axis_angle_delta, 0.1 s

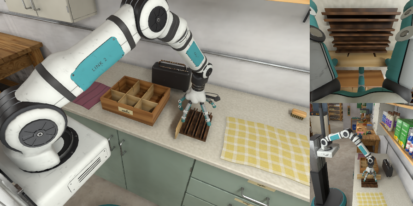R 663 -183 84, 0 0 -100, -70 72 0, 158, tips 0 -119 127, 112 -37 129, 49 68 147, -35 48 147, -79 -26 147. Base. Camera -35 -370 717, 66 39 -64, 53 -85 2

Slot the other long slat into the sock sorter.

gripper: 15.0; thumb: 0.0 0.0 0.0; index: 0.0 0.0 0.0; middle: 0.0 0.0 0.0; ring: 0.8 -1.0 0.0; little: 0.0 0.0 0.0
base: 0.0 0.0 0.0
